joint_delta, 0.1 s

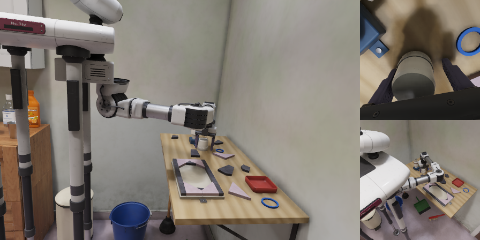R joints 37 90 -93 101 -91 87 7, 739 117 17, 0 -1 -100, 84 -54 0, 77. Torso joints 665. Base. Camera 233 -1011 463, 29 93 -24, 96 -27 9

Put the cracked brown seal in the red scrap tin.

R500505505500506504500500 B500500500
